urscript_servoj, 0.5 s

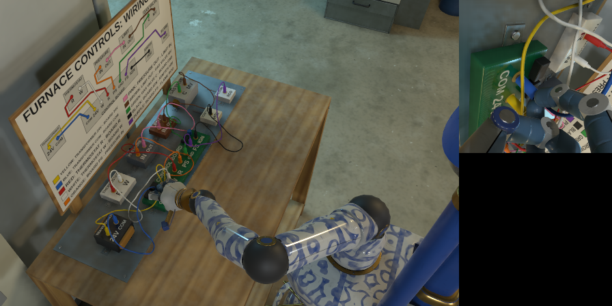R joints -62 68 -64 113 -34 -21 97, 662 45 900, 77 -24 -59, 57 -17 81, 13, tips 0 28 101, 7 4 142, -7 4 142. Torso joints 538. Base. Camera 138 685 2071, 25 -58 -77, -91 -41 1
servoj([-1.0888, 1.1912, -1.1222, 1.9672, -0.5946, -0.3627, 1.6974])
rq_move(231)
set_thumb([0.000, 0.028, 0.101])
set_index([0.007, 0.004, 0.142])
set_middle([-0.007, 0.004, 0.142])
set_torso([0.538])
set_base([0.000, 0.000, 0.0000])

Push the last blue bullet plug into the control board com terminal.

servoj([-1.0793, 1.1917, -1.1092, 1.9588, -0.5952, -0.3575, 1.6930])
rq_move(228)
set_thumb([0.000, 0.029, 0.102])
set_index([-0.009, -0.004, 0.132])
set_middle([0.008, -0.005, 0.131])
set_base([0.000, 0.000, -0.0001])
